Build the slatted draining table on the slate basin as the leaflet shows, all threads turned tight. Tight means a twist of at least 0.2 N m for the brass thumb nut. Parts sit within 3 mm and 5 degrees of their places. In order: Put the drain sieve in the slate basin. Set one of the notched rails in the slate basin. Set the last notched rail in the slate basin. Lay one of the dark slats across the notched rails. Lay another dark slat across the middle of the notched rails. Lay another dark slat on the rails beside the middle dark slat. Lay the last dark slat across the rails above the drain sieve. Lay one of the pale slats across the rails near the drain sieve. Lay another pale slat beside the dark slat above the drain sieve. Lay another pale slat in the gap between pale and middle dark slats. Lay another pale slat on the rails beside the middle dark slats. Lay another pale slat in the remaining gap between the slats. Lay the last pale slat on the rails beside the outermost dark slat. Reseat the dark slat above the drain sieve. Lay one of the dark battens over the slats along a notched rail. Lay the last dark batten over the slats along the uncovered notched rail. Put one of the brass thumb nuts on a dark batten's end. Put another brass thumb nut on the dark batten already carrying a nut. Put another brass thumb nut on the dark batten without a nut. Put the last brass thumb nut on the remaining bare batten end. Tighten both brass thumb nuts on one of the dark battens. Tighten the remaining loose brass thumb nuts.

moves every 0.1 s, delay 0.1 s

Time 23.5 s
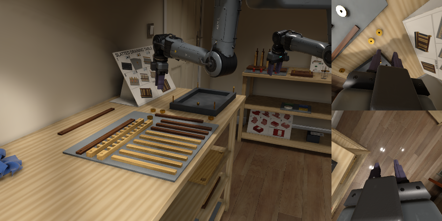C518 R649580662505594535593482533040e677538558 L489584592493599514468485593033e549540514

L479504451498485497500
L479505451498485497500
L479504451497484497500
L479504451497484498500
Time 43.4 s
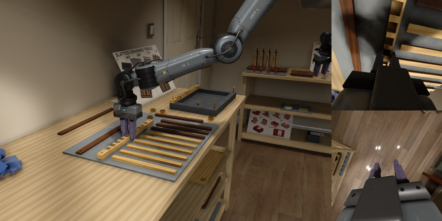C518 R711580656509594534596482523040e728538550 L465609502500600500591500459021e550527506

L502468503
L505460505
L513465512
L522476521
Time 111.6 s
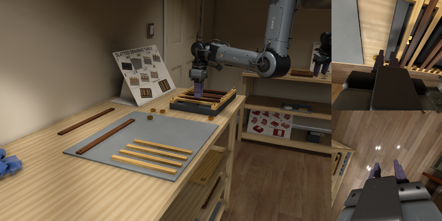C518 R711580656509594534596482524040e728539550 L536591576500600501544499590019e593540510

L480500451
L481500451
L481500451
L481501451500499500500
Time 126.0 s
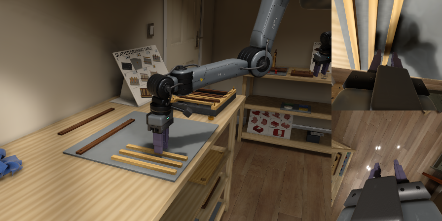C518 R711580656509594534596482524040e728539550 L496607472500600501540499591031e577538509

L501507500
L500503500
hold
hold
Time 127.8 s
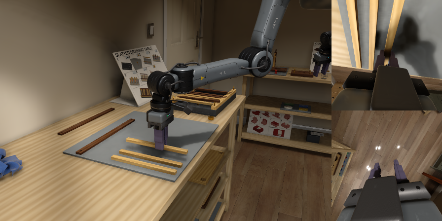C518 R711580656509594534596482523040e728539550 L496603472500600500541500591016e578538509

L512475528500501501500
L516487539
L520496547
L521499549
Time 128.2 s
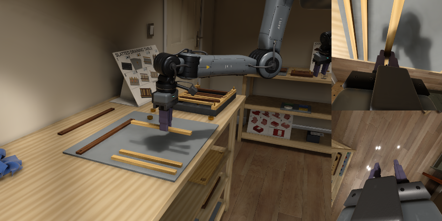C518 R711580656509594534596482523040e728539550 L501591483498600499541502591016e588540510

L520500549e525500500
L520500548501501500500e522499497
L520500549
L521500549
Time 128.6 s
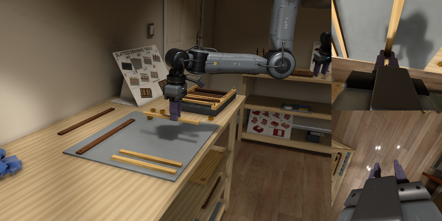C518 R711580656509594534596482523040e728538550 L509591505498600499542501591016e599540510

L521500549501500499500
L520500548
L519500548
L520500548500501499500
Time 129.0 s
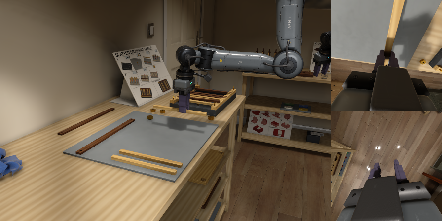C518 R711580656509594534596482523040e728538550 L518591527499600500542501591016e605539507

L520500549
L520500549501501500500
L520500549
L520500549
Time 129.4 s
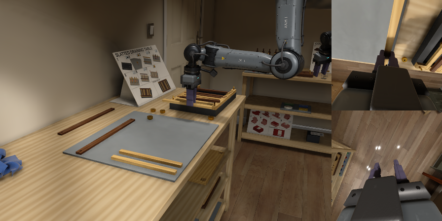C518 R711580656509594534596482523040e728538550 L527591549499600500543501590016e603539503

L519499549
L519499549
L520500549501501500500
L520500549
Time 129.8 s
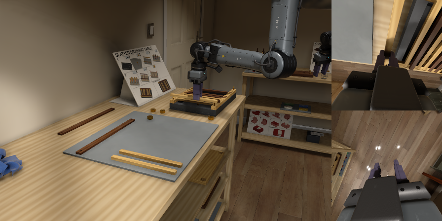C518 R711580656509594534596482523040e728538550 L535591571499600500543500590016e595540505

L520500548
L520499548500500499500
L521499549
L521499549500501499500
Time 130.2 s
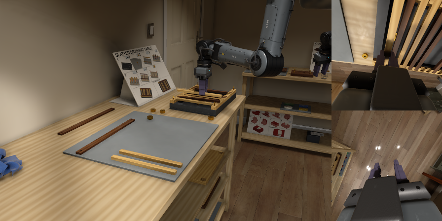C518 R711580656509594534596482523040e728538550 L544591592500600500544500590016e588540516

L520500548
L520500549
L520499548
L519501544
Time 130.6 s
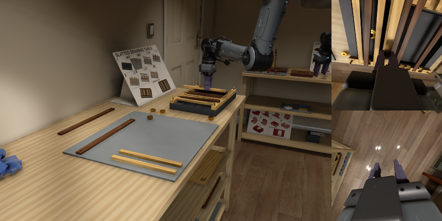C518 R711580656509594534596482523040e728538550 L553591614500600499545500590016e585538533

L514508533501501500500
L510514522
L505515511
L501512503
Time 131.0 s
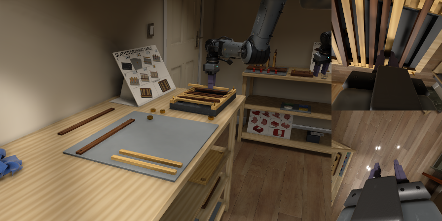C518 R711580656509594534596482523040e728538550 L559594630501600500545500589016e587534546

L500506500
L500502499
L500500500
hold
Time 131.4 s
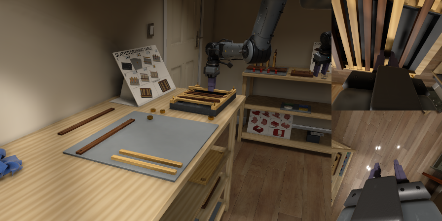C518 R711580656509594534596482523040e728538550 L559598631500600500545500589016e589534547

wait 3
L500501500
L500503501
L500503501
L500504500
L500505500
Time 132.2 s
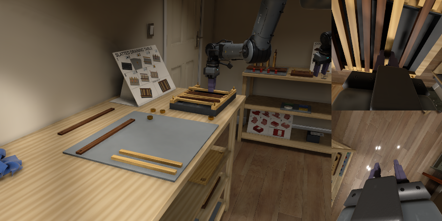C518 R711580656509594534596482523040e728538550 L559599631500600500545500589016e589534548

L500505500
L500504500
L500505500
L500505500
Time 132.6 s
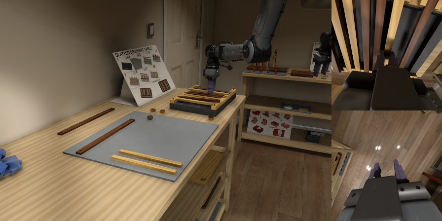C518 R711580656509594534596482523040e728538550 L559601631500600500545500589016e589534548

L500503500
L500502500
L501503500
hold
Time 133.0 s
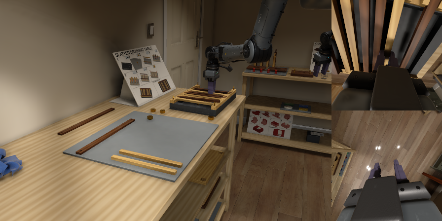C518 R711580656509594534596482524040e728538550 L559602631500600500545500589016e590534548

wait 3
L500500500500500500510
L500500500500500500503
L500498500
L500494500
L499487498
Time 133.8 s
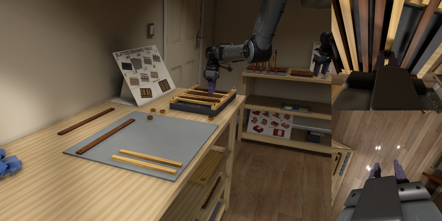C518 R711580656509594534596482523040e728538550 L559602631500600500545500589016e590534548

L497480496
L494478486
L489481473
L484488462499499500500
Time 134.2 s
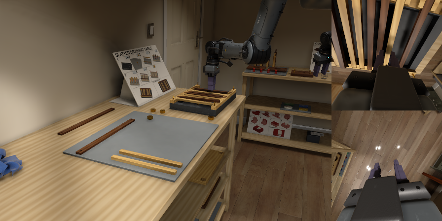C518 R711580656509594534596482523040e728538550 L558594628500600501545499589019e588535544

L481496455
L480500453
L480501452
L479500453
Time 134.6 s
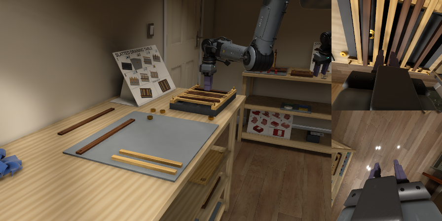C518 R711580656509594534596482524040e728539550 L551591609500600500545500590019e586539528

L479500453
L480501452500499500500
L481501452
L480500453
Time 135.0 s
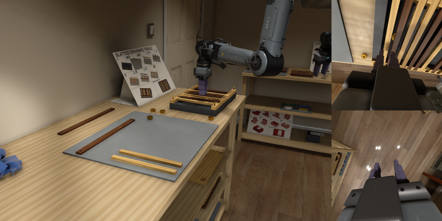C518 R711580656509594534596482524040e728538550 L542591588500600501544499590019e591540514

L480500453
L480500453
L480500453499499500500
L480500453
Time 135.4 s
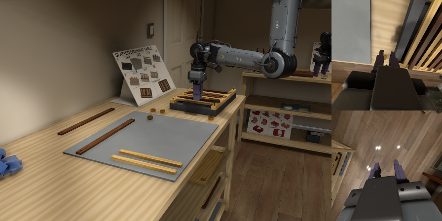C518 R711580656509594534596482524040e728538550 L534591567500600501544499590019e598540505

L480501453
L480501453
L479500454
L479500454
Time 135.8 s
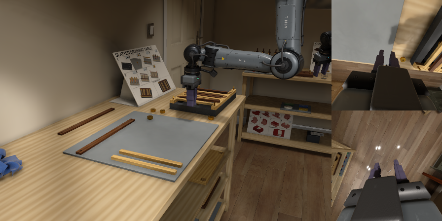C518 R711580656509594534596482524040e728538550 L525592545501600500543500590019e604539505

L480500453500499500500
L480500453
L480500453
L479500453
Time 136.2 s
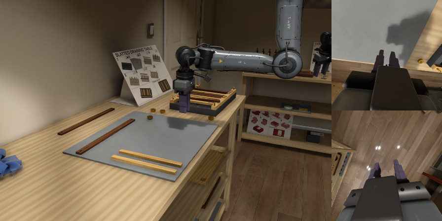C518 R711580656509594534596482524040e728538550 L517591524501600501543499590019e605540510

L479499453499499501500
L479499452
L480500452
L480500453
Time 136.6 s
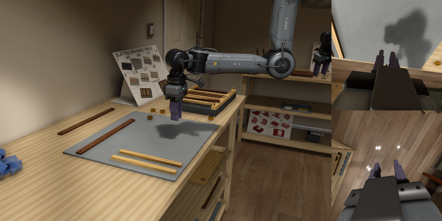C518 R711580656509594534596482524040e728538550 L508591503500600500542500591019e597540512

L480500453
L479500453
L479499453499499500500
L481501455
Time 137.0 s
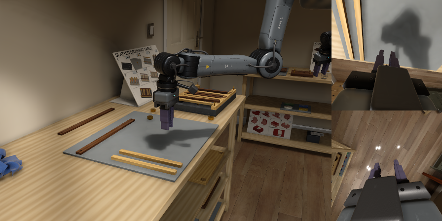C518 R711580656509594534596482524040e728538550 L500592482500600501542499591019e585540510

L483505457
L487512467
L491520480
L496522491
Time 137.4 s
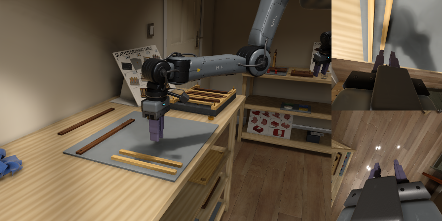C518 R711580656509594534596482524040e728538550 L492594464501600500541500591019e573537504

L499517498
L500510500
hold
hold
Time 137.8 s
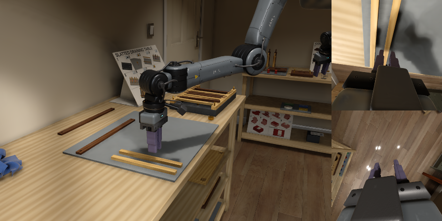C518 R711580656509594534596482523040e728538550 L491602461500600500541500591019e570536503

hold
L500503500500500500512
L500507500
L500510500
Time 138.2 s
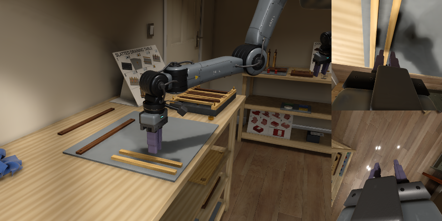C518 R711580656509594534596482524040e728538550 L491602461500600500541500591019e570536503

L500512500
L500512500
L501512500
L500510500
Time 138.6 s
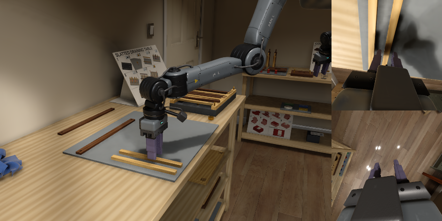C518 R711580656509594534596482524040e728538550 L491607461500600500541500591031e569535503

L500507500
L500504500
hold
hold
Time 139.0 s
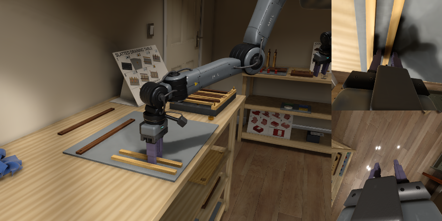C518 R711580656509594534596482524040e728538550 L492611461500600500541500591031e569535503

hold
L500500500500500500481
hold
hold
hold
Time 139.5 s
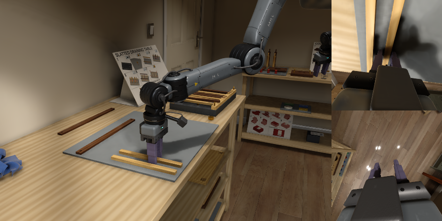C518 R711580656509594534596482523040e728538550 L492611461500600500541500591018e569535503

hold
hold
L500497500500500500495
L500493500
L500486500
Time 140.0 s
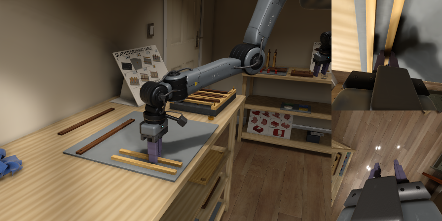C518 R711580656509594534596482523040e728538550 L491610461500600500541500591016e569535503

L500477500
L502468504
L504464510
L509470521
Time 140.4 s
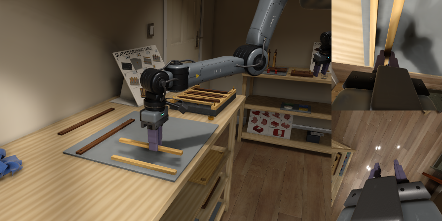C518 R711580656509594534596482524040e728538550 L492598462500600499541501591016e572536504

L515482534
L519492543
L520498547
L520500547
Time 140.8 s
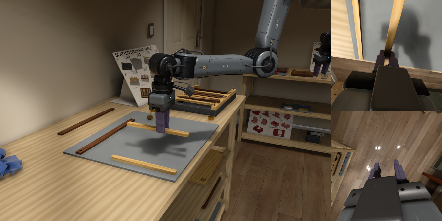C518 R711580656509594534596482523040e728538550 L498591478500600499541501591016e582539508

L520500548501501500500e528503505
L521500548
L521501547
L520501547
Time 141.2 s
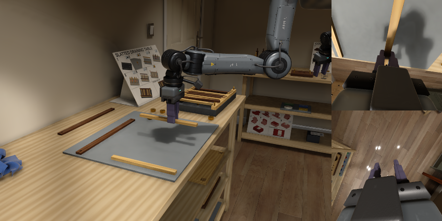C518 R711580656509594534596482523040e728539550 L507591499500600500542500591016e594540510

L520500547
L520500547
L520500547500501500500
L520500548
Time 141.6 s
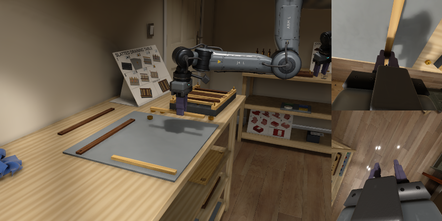C518 R711580656509594534596482523040e728539550 L516591521500600500542500591016e603540509

L520500547
L519499547
L519500547501501499500
L519500548
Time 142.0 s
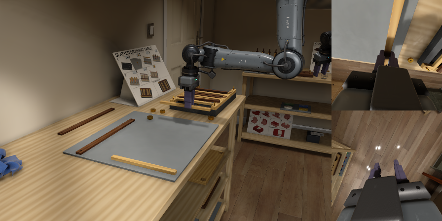C518 R711580656509594534596482523040e728539550 L524591542500600499543501590016e605539504

L520500548
L520500547
L520500547
L519499548
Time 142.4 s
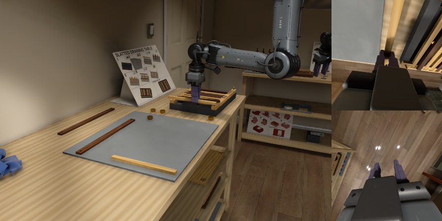C518 R711580656509594534596482523040e728539550 L533591563500600499543500590016e599540503

L519499548501501500500
L520499547
L521500547
L520500547
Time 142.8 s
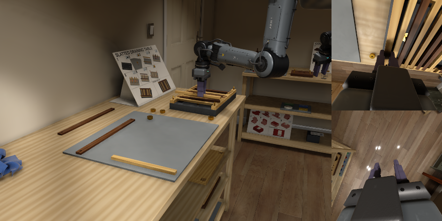C518 R711580656509594534596482523040e728539550 L541591584500600500544500590016e592540510

L520499548500501500500
L520499548
L520500547
L521500547
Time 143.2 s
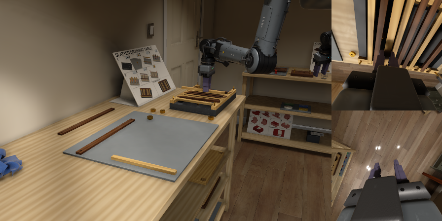C518 R711580656509594534596482523040e728539550 L550591606500600499545501589016e586540523

L521499548
L520499547
L519500545501501500500
L516505537
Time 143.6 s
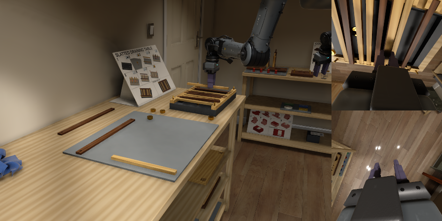C518 R711580656509594534596482523040e728539550 L558591627500600499545500589016e586536541

L511512526
L506515515
L503513506
L501509501
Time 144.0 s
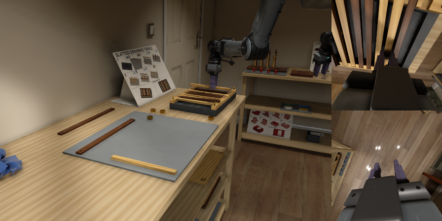C518 R711580656509594534596482523040e728539550 L562596637500600500545500589016e589532552

hold
hold
hold
hold
L500501500
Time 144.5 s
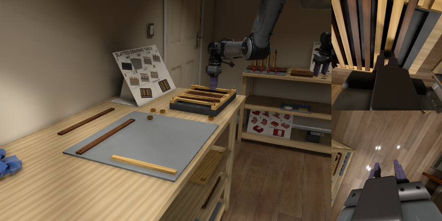C518 R711580656509594534596482523040e728539550 L563598637500600500546500589016e589531553

L500503501
L500504501
L500504500
L499504500
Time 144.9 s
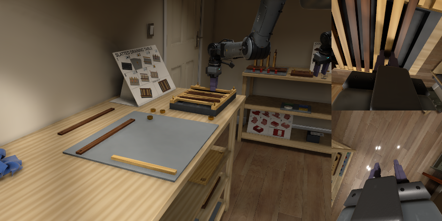C518 R711580656509594534596482523040e728539550 L563599637500600500546500589016e590531553

L500505500
L500505500
L500505500
L500504500
